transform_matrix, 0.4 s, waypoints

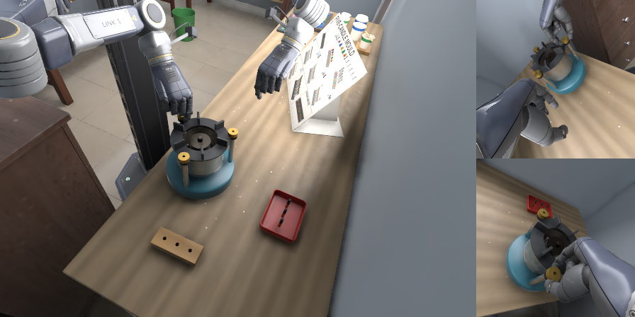R 342 -13 168, 0 0 -100, 100 4 0, 11, tips 16 29 124, 16 64 126, 6 45 63, -10 43 55, -22 42 51. L 385 235 191, 0 0 -100, -26 97 0, 21, tips 15 -22 125, 15 -72 125, 7 -43 74, -10 -40 66, -21 -39 60. Base. Camera 847 -221 649, -48 41 -77, 55 83 10
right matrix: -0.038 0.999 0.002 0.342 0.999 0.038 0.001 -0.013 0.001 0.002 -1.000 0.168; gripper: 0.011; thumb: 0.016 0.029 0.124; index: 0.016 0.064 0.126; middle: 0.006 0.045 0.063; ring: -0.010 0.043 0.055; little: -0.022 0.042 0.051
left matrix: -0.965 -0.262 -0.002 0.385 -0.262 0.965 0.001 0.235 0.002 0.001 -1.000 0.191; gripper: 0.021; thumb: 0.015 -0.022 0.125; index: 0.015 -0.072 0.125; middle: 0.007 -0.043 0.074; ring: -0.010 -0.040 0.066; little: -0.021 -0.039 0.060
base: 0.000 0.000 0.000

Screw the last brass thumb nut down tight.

right matrix: -0.001 1.000 0.000 0.342 1.000 0.001 0.000 -0.014 0.000 0.000 -1.000 0.169; gripper: 0.000; thumb: 0.018 0.047 0.118; index: 0.018 0.046 0.119; ring: -0.011 0.044 0.055; little: -0.021 0.042 0.051
left matrix: -0.965 -0.262 -0.002 0.385 -0.262 0.965 0.001 0.234 0.001 0.002 -1.000 0.191; thumb: 0.016 -0.021 0.125; middle: 0.006 -0.044 0.074
